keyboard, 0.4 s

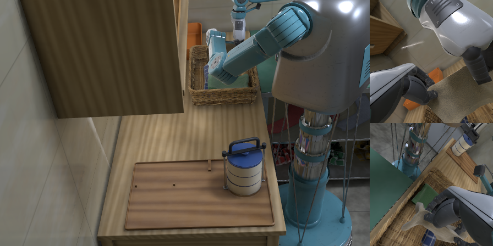R 172 1040 1825, 0 91 41, -15 41 -90, 0, tips 16 40 123, 22 55 125, 5 55 125. L 56 1042 1828, 0 91 41, 19 40 -89, 2, tips 14 -41 123, 21 -58 126, 2 -58 125. Base. Camera 1221, -5 63 78, 100 7 0

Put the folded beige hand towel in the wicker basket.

R> f4 w1 x1 L> f3 i1 x2
